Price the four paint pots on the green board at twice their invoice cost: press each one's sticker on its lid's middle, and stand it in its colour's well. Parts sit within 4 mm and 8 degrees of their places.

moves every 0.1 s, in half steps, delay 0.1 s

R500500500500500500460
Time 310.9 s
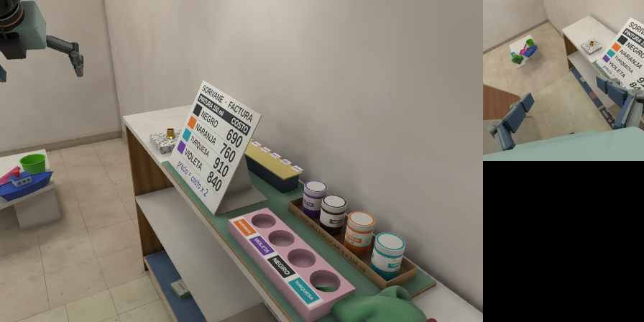C527 R399554448488574567598497521138e382488318

R514504492500504500460
R533510480500508500460
R558516465500514500460
R581522455502520501460
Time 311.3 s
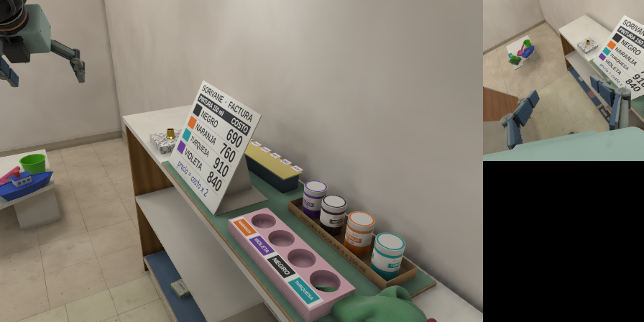C527 R406556444492573567599497515105e381489316

R590526447502522501460
R594526444500524500460
R594526444498524499461
R593526446498524499500
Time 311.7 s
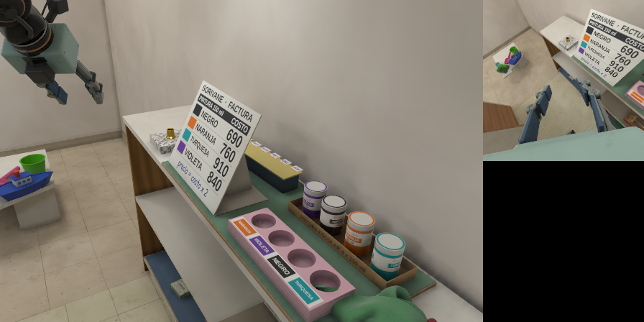C527 R426561432503573569600498498047e377491312

R593526446501524498500
R597526444501524498500
R594526444500524500500
R594528444498526499500e510494511
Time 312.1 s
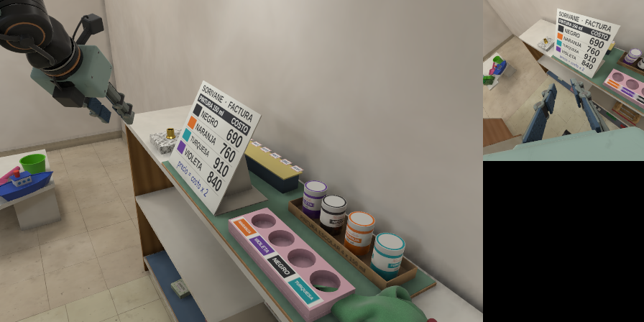C527 R447567421515572568598498481037e377490313

R594526444498526499500
R592528443500524500500
R592530443500524500500
R589528444498524499500
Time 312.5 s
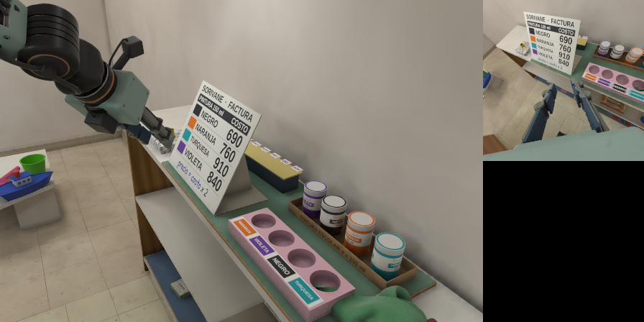C527 R467573408526572565593499463037e382488317

R591528441499526497500
R590532442501526498500
R590534442500524500500
R590534442500524500500
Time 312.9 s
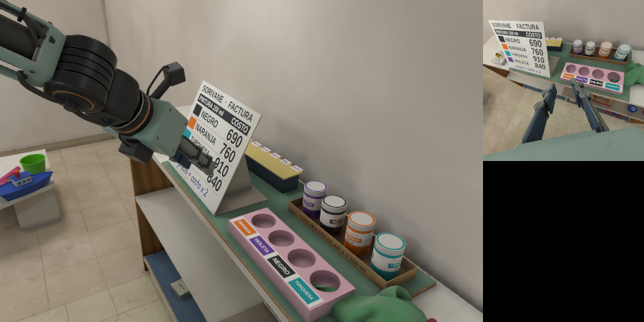C527 R487580396538571559585499447037e391486324

R589534441500526500500
R586534442500526500500
R587536440498526499500
R584540441499524497500
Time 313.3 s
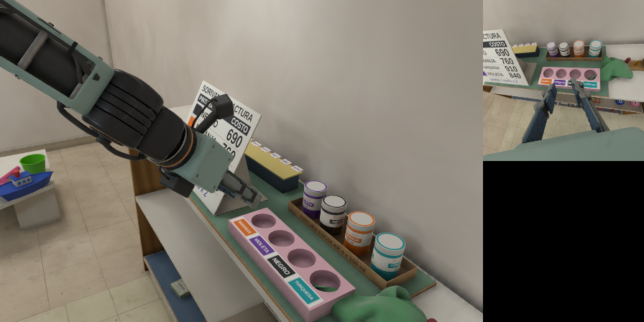C527 R507587383547571551574500432037e404485335

R584540441501524498500
R584542441500526500500
R573538448500522500500
R554528460501516498500
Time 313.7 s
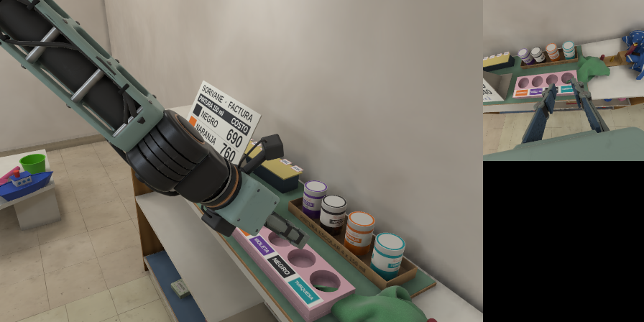C527 R525597370555571543561500421037e420488348

R533514476501512498500
R512506491
hold
hold
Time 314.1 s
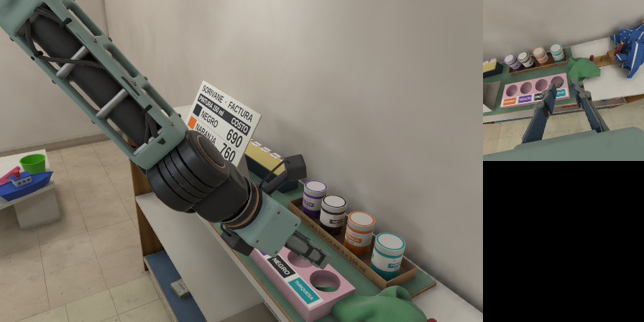C527 R529599367558571540557500418037e424490350

hold
hold
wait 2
B501503500
B504507500
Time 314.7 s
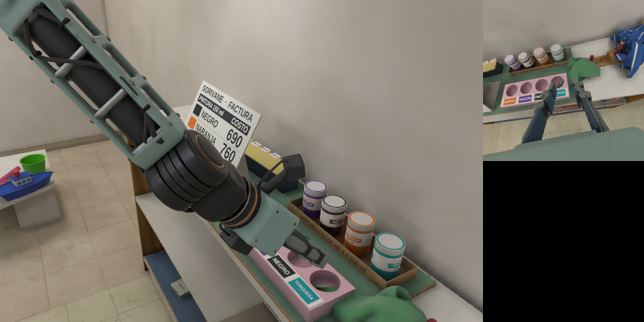C527 R529599368558571540557500418037e424490351

B506512500
B508516500
B510520500
B512524500
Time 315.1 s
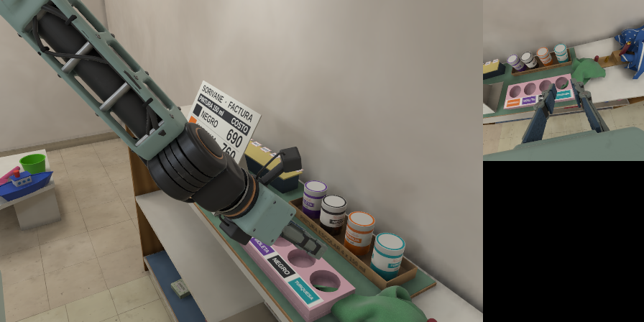C527 R528599375558571540557500418037e423490358

B514527499
B516530499
B517532500
B518534500
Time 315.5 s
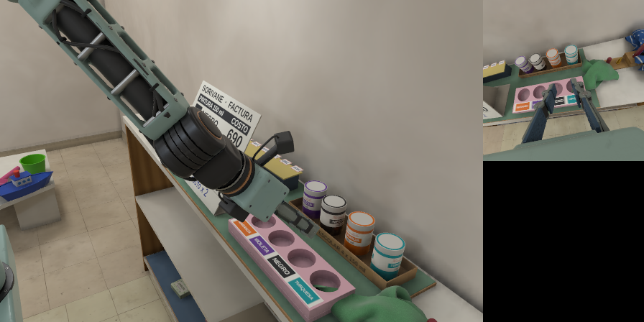C527 R527599390558571540557500418037e422490373

B518535499
B519537499
B518537500
B519537500
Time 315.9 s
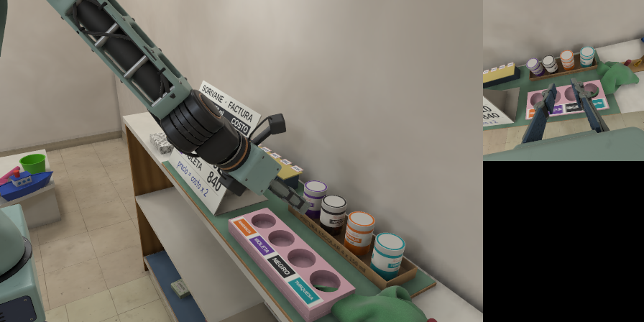C527 R526599408558571540556500417037e421490391

B518536500
B518534499
B516532499
B515529500
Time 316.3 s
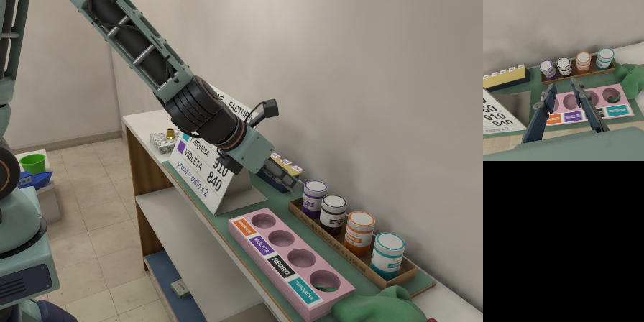C527 R525599424558571540556500417037e419490408

B514526500
B512523500
B510519500
B508515500
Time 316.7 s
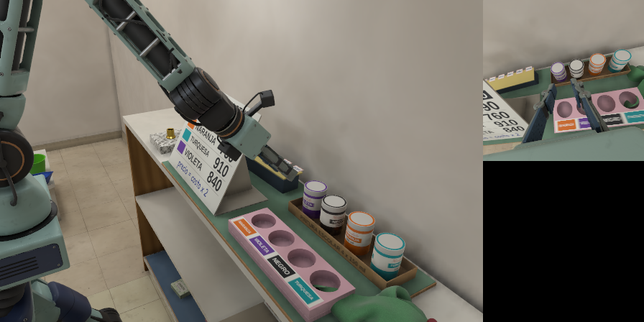C527 R524599436558571540556500417037e419490419

B505511500
B503507500
hold
hold
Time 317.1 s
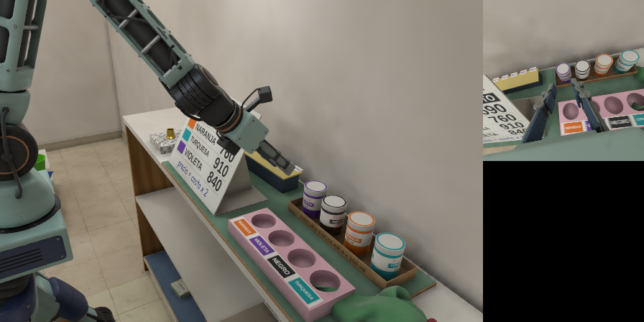C527 R523599440558571540556500417037e418490423

hold
hold
hold
R514498520497500505500
R529494541494500510500
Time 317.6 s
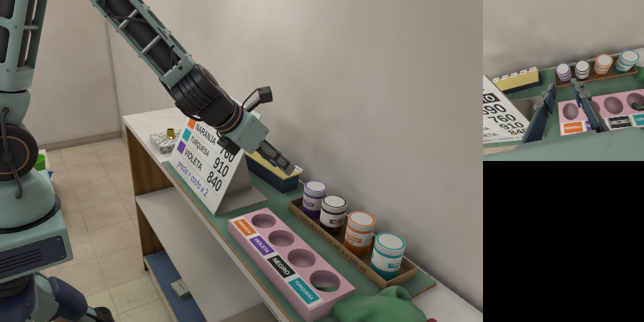C527 R524599440558571540556500417037e419490424

R543492565488500516500
R553490580487500518500
R554490590490500517500
R546494595490500517500
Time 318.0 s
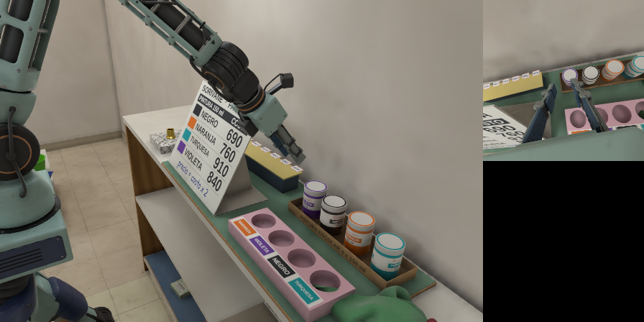C527 R534597455548581534557500418037e425496437

R534500599491500515500e528550586
R521506603493500512500
R507514606495500509500
R494520604495500509500
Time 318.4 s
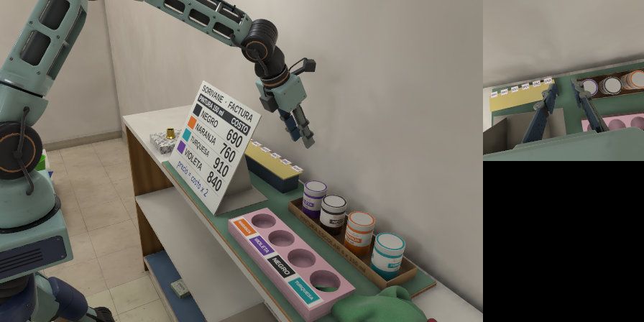C527 R540597477538588527557501418037e430507455

R482528601496500507500
R473534600496500507500
R466540596497500505500
R465542591498500503500
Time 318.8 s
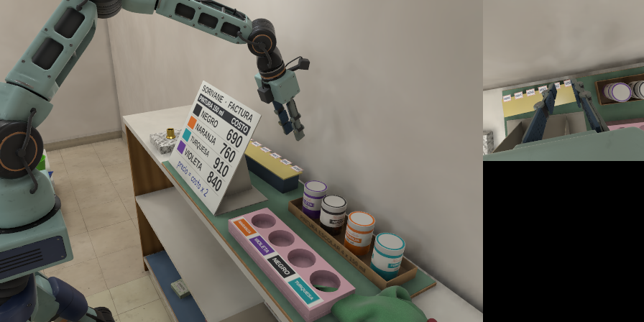C527 R535604500533592523557501418037e429515466

R463544590
R461548589
R464550581
R469548568
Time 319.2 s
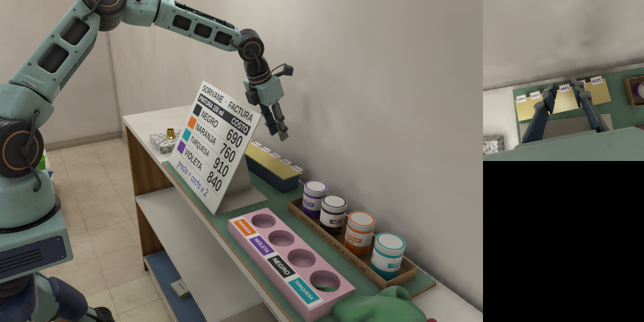C527 R527614519532592522557501418037e426523476

R481544544
R492538521
R499522506
R500506500
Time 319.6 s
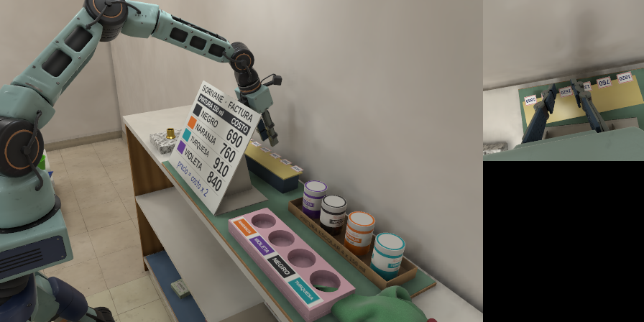C527 R523623527532592522557500418037e425528479

hold
hold
hold
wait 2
R502508501497500501500
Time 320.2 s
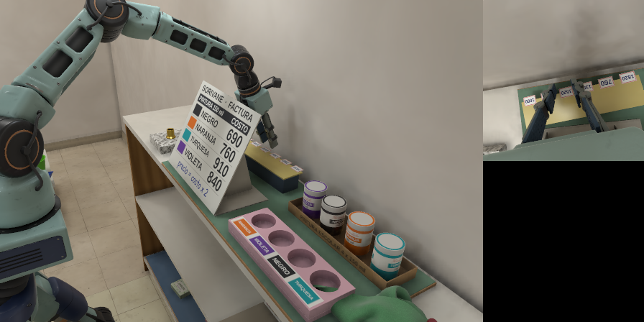C527 R523624527532592523557501418037e425528479

R504518500
R503520499497502501500
R500516500
hold
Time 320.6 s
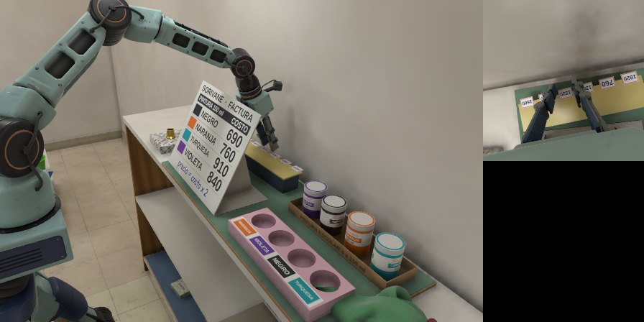C527 R524627527532593521556499417037e426530480

hold
hold
R500500500500500500494
hold
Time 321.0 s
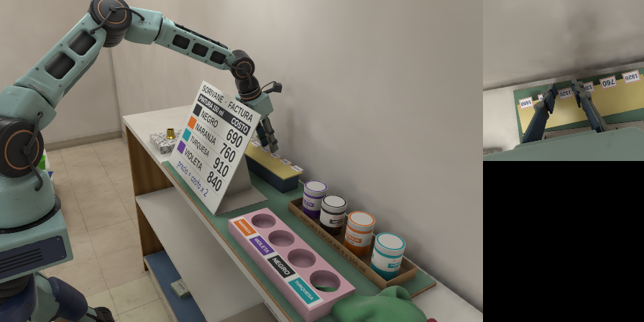C527 R524627527532593521556499417036e426530481

hold
hold
hold
R500500500500500500496
hold
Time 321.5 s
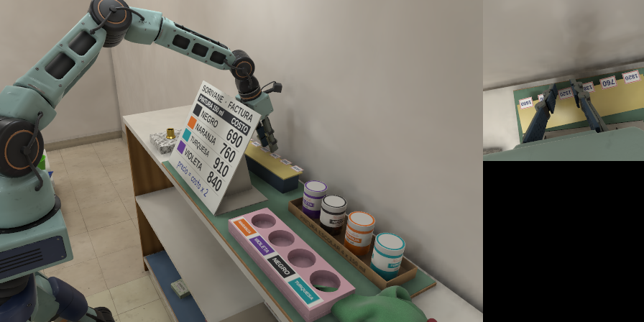C527 R524627527532593521556499417033e426530481

hold
R500478500
R502454497e490484494
R506440482e491476488
R514440464e499470478
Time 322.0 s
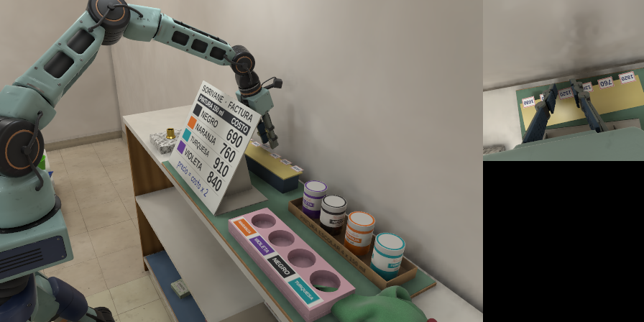C527 R524621527532592521556499417033e424527479

R530450437e512466468
R541466415500500500500e522468462
R546476406e526470460
R547478405501500498500e531476460
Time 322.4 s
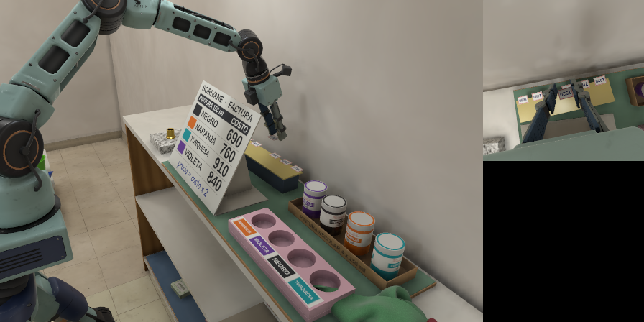C527 R531611512532592521556500417033e429520471

R546482406
R548486403
R549490406501502498500
R547494405502502497500
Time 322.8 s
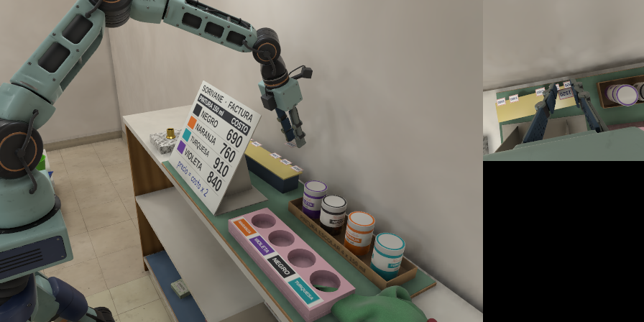C527 R542607491533592522556500417033e437516462

R546498402501502494500
R546500402504504493500
R545502401504504493500
R543504400504502493500
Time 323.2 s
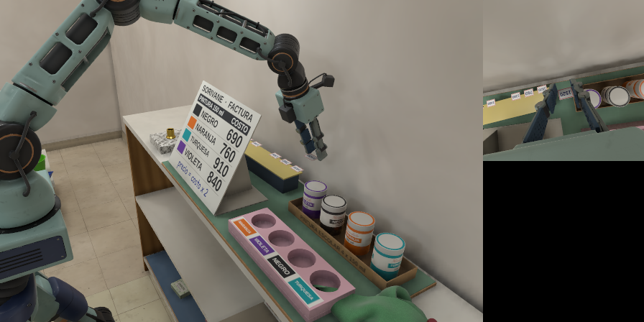C527 R552607469537590523554500416033e444515452

R539508402505502491500
R538508400506504490500e530500453
R535508398506504490500
R533510397505504491500
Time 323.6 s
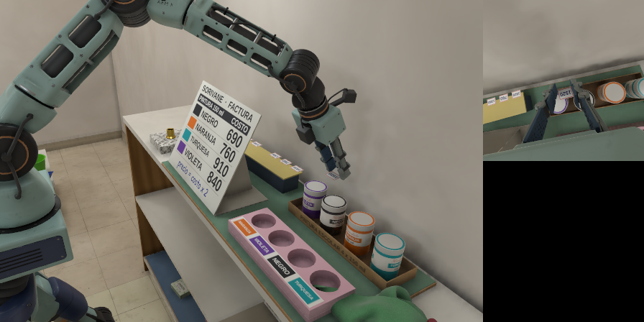C527 R561609447543586526553500415033e452515441

R531510400505504491500
R530510406505504491500
R522516432504504493500
R512520460
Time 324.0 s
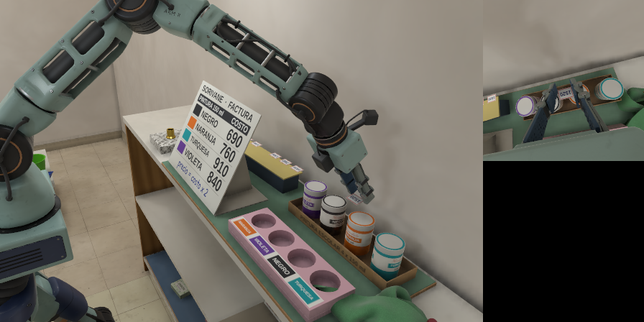C527 R568611426549582529550501414033e458517430

R505514484
R500504496498500499500
R500500500
hold
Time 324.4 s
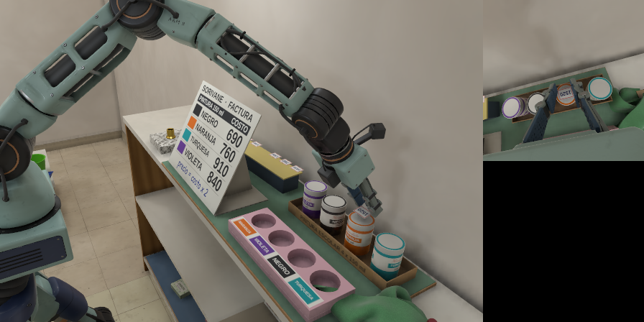C527 R569613423550582529550500413033e459517429

hold
hold
hold
R499510502
R501518503
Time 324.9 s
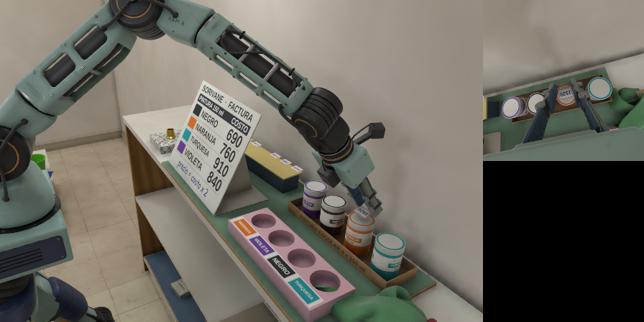C527 R569614423550582529550500413033e459518429

R502520501
R500514500
hold
hold
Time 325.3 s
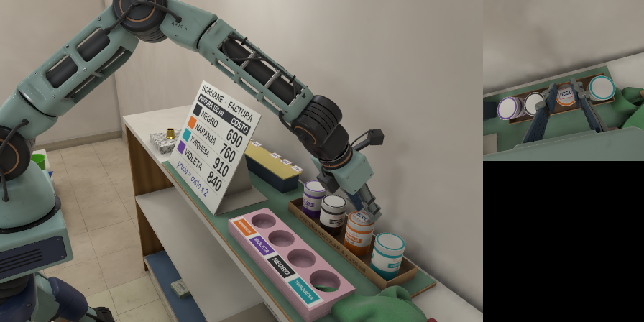C527 R569617423550582529550500413033e460519428

hold
R500500500500500500510
R500500500500500500505
hold
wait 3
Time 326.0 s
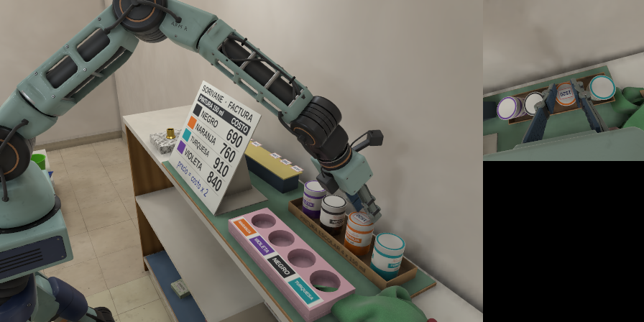C527 R569617423550582529550500413038e460519429

R500496500
R500490500
R498490499501500498500
R495496497502500497500
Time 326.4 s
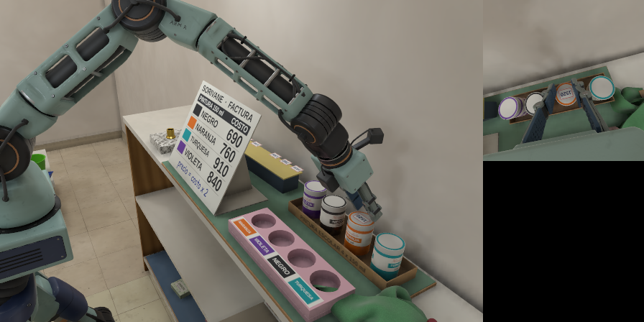C527 R569616423550581529550500413038e460518428

R492504493503500495500
R491506495504500493500
R493504496503500495500
hold
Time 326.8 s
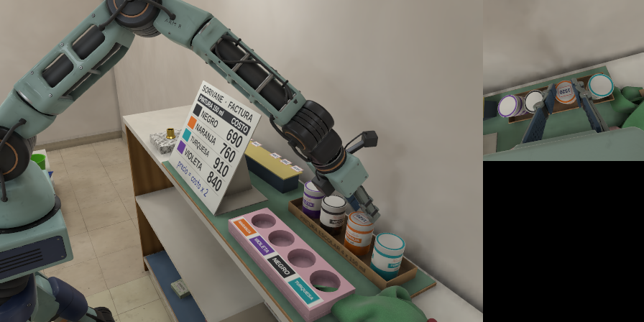C527 R567616422554578531550500413038e459516426

hold
hold
R500500500500500500475
hold
hold
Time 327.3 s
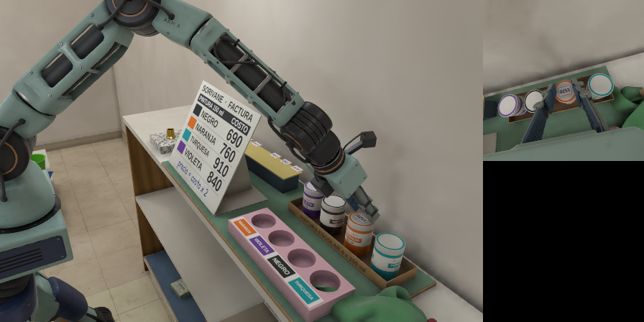C527 R567617422554578531550500413034e459516426

hold
hold
hold
R500502500
R500506500
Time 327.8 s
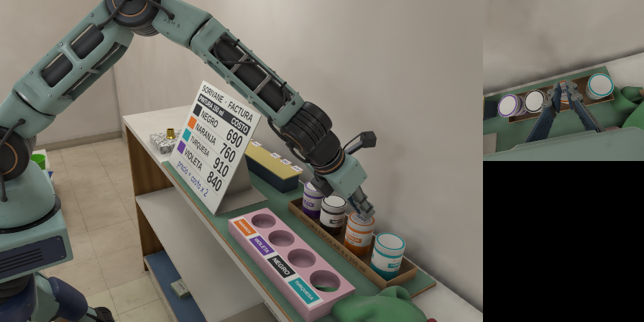C527 R567617422554578531550500413013e459516426

R500510500
R500510500
R500508500
hold
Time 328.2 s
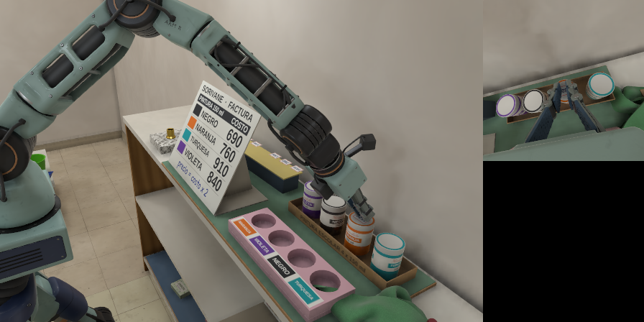C527 R567618422554578531550500413013e459516425

hold
R500500500500500500500
R500492500502500497500
R498490499503500495500
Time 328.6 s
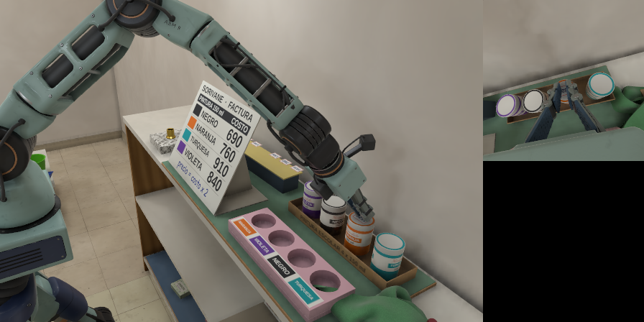C527 R567617422555577531550500413013e459516425

R497492498504500493540
R498496499502500497540
R500498500501500498540
R499500502500500500540
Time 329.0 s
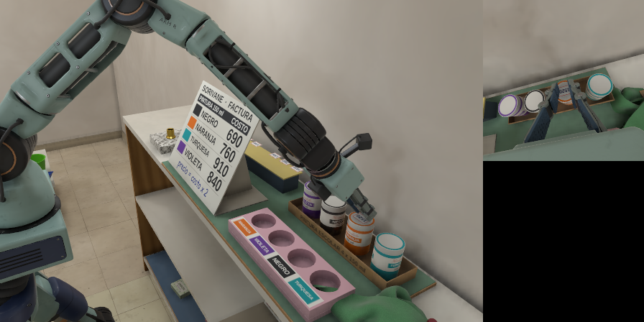C527 R567616422557575533550500413036e458515423

R500500500500500500530
hold
R500500500
hold
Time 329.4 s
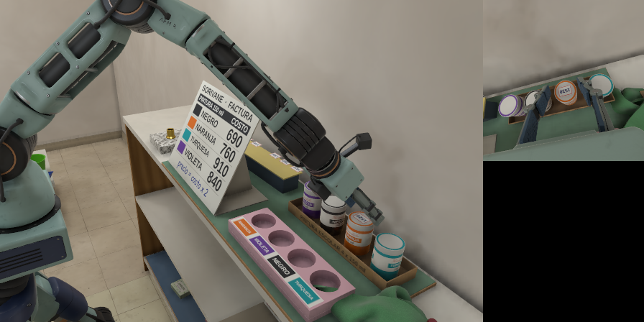C527 R567616422557575533550500413066e458514423

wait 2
R500510500
R500518500
R500522500e509512505
R500520500
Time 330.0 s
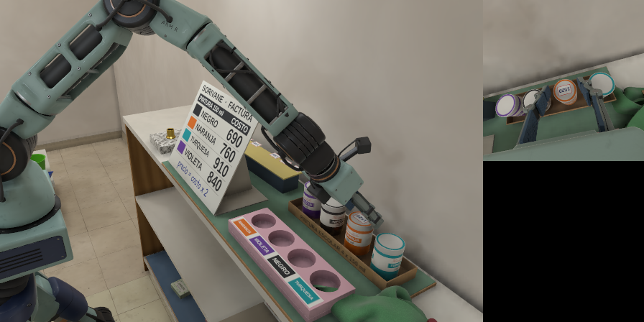C527 R567619422557575533550500413066e459516424

R499514502
R500504500
hold
R500498500500500500485
hold
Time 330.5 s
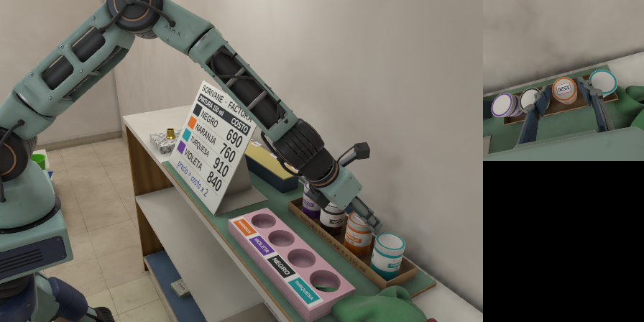C527 R567621422557575533550500413066e460517424

R500500500
hold
R502500501500500500492
hold
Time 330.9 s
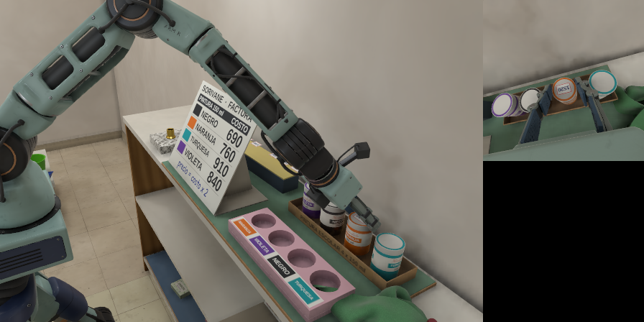C527 R567621422557575533550500413056e460517424

hold
hold
R500480500
R496458500
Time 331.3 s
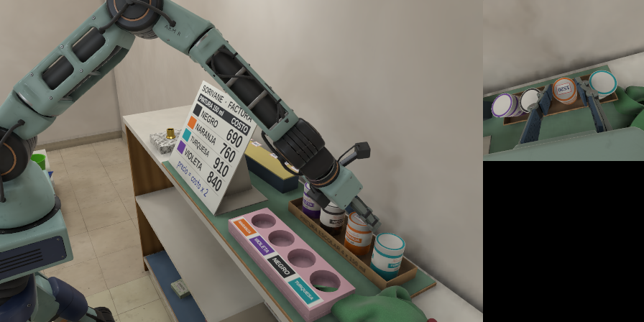C527 R567620422557575533550500413055e459516424

R474444496
R447448495
R424466499
R407486508
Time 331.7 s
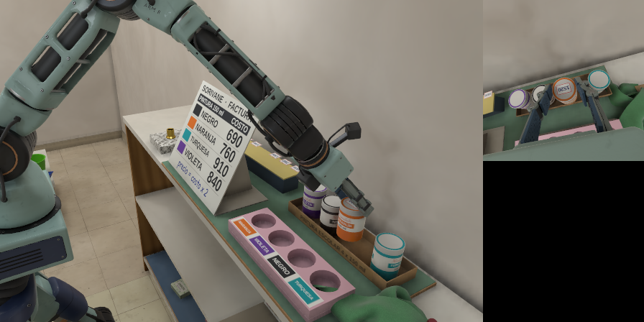C527 R557609421558575533549500413055e449506423

R400496520
R401496530
R406496537
R406498542
